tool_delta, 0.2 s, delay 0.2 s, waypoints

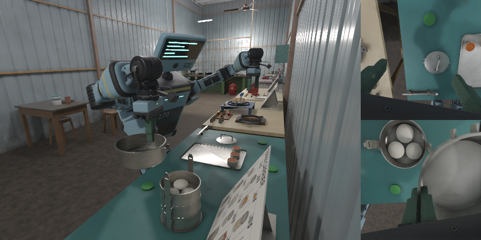R -97 222 578, 0 100 0, -28 0 -96, 3. L 467 170 1294, 0 100 1, -65 0 -76, 110. Base. Camera 534, -1 28 96, 100 3 0

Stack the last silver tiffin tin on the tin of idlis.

R502490496500500476497 L500500500499501500500 B500500500
